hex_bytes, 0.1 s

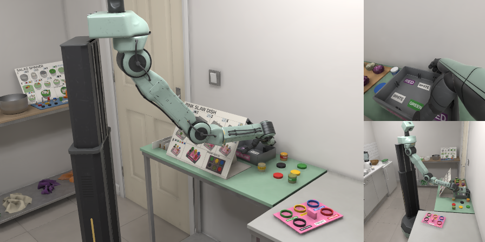R 336 841 1952, -44 79 43, 71 0 71, 115, tips 20 -38 130, 27 150 132, 6 149 133, -16 150 128. Base. Camera 891, -1 33 94, 100 4 0

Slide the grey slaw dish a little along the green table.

800800800800800800000800800800800800800800800800800800800800800800
